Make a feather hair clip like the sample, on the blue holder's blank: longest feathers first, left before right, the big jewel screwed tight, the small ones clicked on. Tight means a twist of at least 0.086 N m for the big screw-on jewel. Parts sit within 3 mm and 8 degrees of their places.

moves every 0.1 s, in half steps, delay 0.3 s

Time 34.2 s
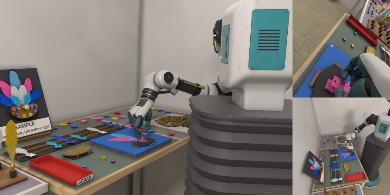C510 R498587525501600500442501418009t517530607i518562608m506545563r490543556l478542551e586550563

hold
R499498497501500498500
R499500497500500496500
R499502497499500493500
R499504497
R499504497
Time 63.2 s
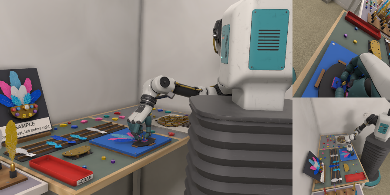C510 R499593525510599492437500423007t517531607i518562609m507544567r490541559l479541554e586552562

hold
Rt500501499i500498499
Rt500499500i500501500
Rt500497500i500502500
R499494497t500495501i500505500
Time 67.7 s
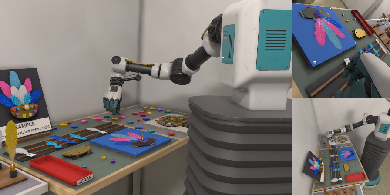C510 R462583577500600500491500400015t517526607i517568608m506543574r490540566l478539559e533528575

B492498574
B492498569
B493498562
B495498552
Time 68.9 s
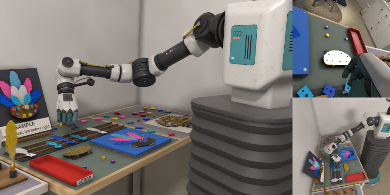C510 R432583521500600500534500406015t517526607i517568608m506543574r490540566l478539559e499528551

R499520497
R496544495500498500500
R497554494
R497546494
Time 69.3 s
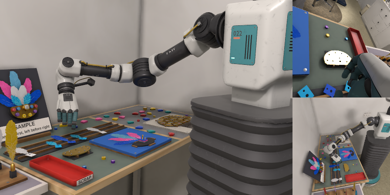C510 R432584521500600500534500406015t517526607i517568608m506543574r490540566l478539559e498529550

R499536497
R503526499
R504512500
hold
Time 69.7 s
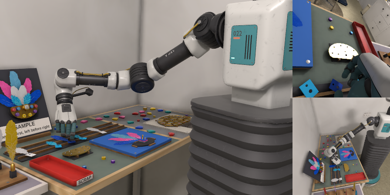C510 R430595520501600500535499406015t517526607i517568608m506543574r490540566l478539559e496534542

hold
Rt500505500i501495500
hold
Ri500495500
Ri500495500
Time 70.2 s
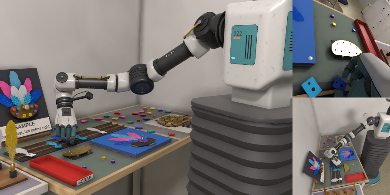C510 R430597520500600500535500406015t517526606i517568608m506543574r490540566l478539559e496534541

Rt500502500i500495500
Rt500499499i500498498
Rt501502498i501496497m500500498r500500498l501500498
Rt501505497i501495496m500500497r500500497
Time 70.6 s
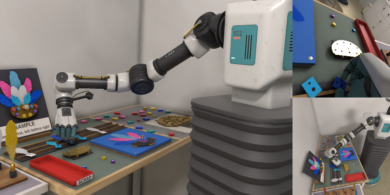C510 R431597520500600500535500406008t517529607i518562609m507543574r490540566l478539559e496534541

Rt501505498m500500497r500500497l501500497
Rt500505498i501492497m500500497r500500497
Rm500500497r500500497l500500498
Rm500500497r500500497l500500498
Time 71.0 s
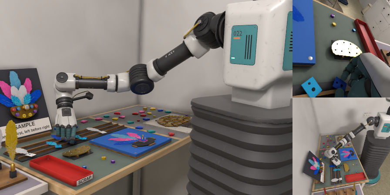C510 R430597520500600500535500406008t518530606i518563608m507543571r490540564l479540558e496534541

hold
Rm500500497r500501497l500501498
R503488499
R503472499m500500497r500501497l500501498
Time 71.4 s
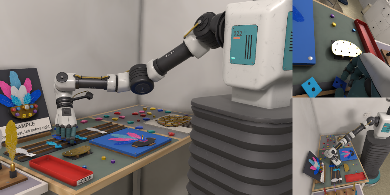C510 R431597520500600500535500406008t518530606i518563609m507543567r490540560l479540555e496534541

R505450496
R511434488499504502500
R523442474500514500500m500501499r499501499l500501499
R537466458500526500500
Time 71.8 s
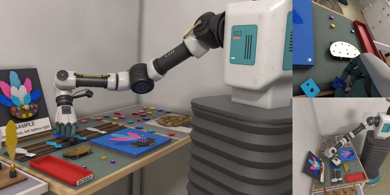C510 R431592520501600500535500406008t518530607i518562609m507543564r490541557l478541552e497533544

R546486445498536499500
R551496441498538499500
R551498441498538499500
R549498440497538501500
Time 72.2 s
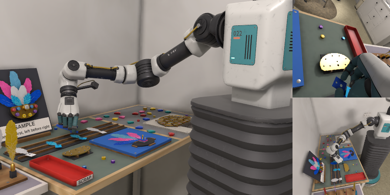C510 R437585513500600500519500402008t518530607i518562608m507544563r490542556l478542551e505528558

R548498442497538501500
R549498440496538498500
R549498440496538498500
R549498440498538499500
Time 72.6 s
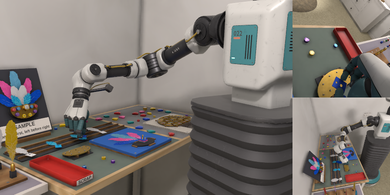C510 R447585501500600499492500400009t518530607i518562608m507544563r490542556l478542551e511520568

R550498438498538499500
R549498440498538499500
R545498443498538499500
R543498446500536500500
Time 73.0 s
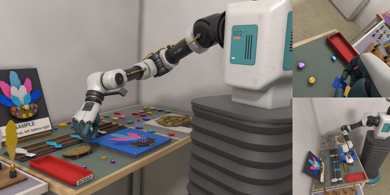C510 R457585489501600498466498406009t518530607i518562608m507544563r490542556l478542551e518525570

R532496458500528500500
hold
R501498494
hold
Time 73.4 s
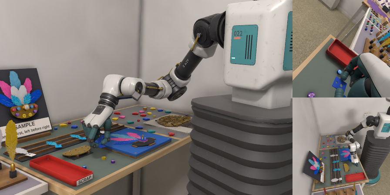C510 R466585478501600496444498417009t518530607i518562608m507544563r490542556l478542551e533548557

hold
hold
hold
hold
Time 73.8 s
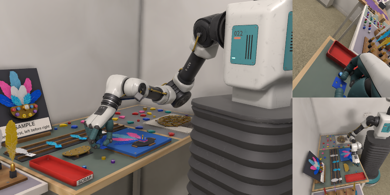C510 R466585478501600496443498418009t518530607i518562608m507544563r490542556l478542551e533550556

R500498496
hold
hold
hold
B498499500
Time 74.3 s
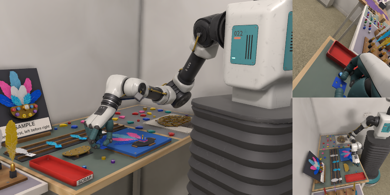C510 R466585477501600497443498418009t518530607i518562608m507544563r490542556l478542551e534550555

R501498498 B492497500
B483493501
B473490501
R506494506499500502500t499505497i502492496m500501499r500501499 B466487501
B459484502
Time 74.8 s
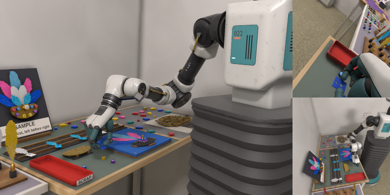C510 R466585479501600497443498418009t518530607i518562608m507544563r490542556l478542551e535550559

R503496499 B455482502
B453481502
B451481502
B452481502
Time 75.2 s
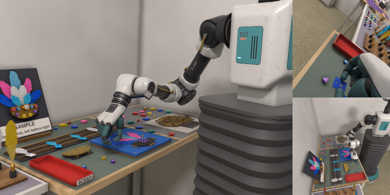C510 R477585493501600496444498417009t517530607i519562609m507545562r490543556l478542551e545549574

R502498496 B454482501
B458483501
B464486501
B471488501
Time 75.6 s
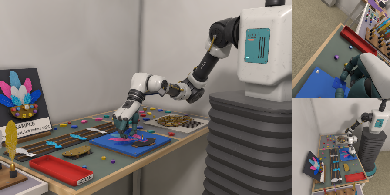C510 R489585511501600496444497417009t517530607i519562609m507545562r490543556l478542551e557550591

B480492501
B489496501
hold
hold
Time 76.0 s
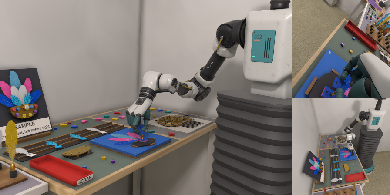C510 R498585524501600496444497417009t517530607i519562609m507545562r490543556l478542551e565551602

hold
hold
hold
hold
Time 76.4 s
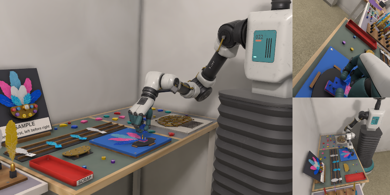C510 R498585524501600496444497417009t517530607i519562609m507545562r490543556l478542551e565550603

hold
hold
hold
R501500498500502500500
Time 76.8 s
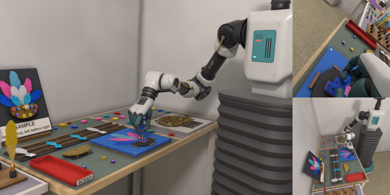C510 R499585525501600496444497417009t517530607i519562609m507545562r490543556l478542551e565550604

R501504498499506497500
R501508498500510496500
R502508496501510494500
R502506496500508496500
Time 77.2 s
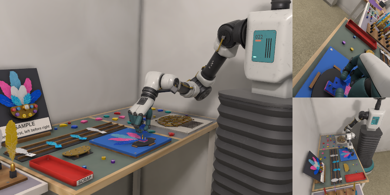C510 R499585525501600496444497417009t517530607i519562609m507545562r490543556l478542551e566551603

R501504498
R501504498500502500500
R501504498
R501506498
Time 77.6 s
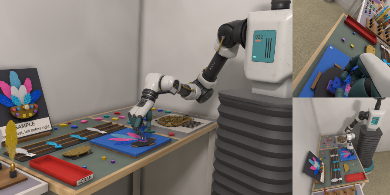C510 R499587525504600496439499421009t517530607i519562609m507545562r490543556l478542551e568553601

R499506497
R501508498
R501508498
R501508498
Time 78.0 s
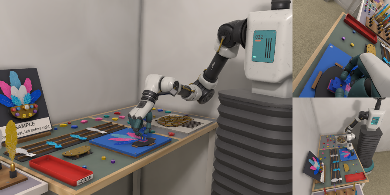C510 R499589525504600496438499421009t517530607i519562609m507545562r490543556l478542551e569554600

R500506496
R500506496
R501508498
R501506498
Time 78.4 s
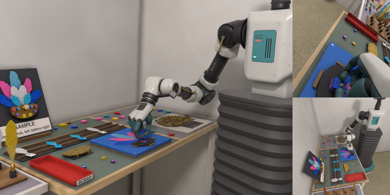C510 R499591525504600496438499421009t517530607i519562609m507545562r490543556l478542551e570555598

R501502498
hold
hold
R501498498t500503499i500496498
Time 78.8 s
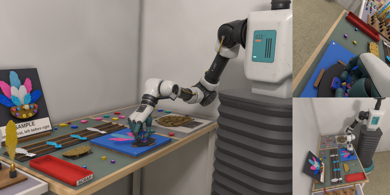C510 R499592524504600496438499421009t517530607i519562609m507545562r490543556l478542551e571556598

Rt500501500i500499500
Rt500498500i500502500
R501494498t500495501i500504500
R501480498t500494500i500506500
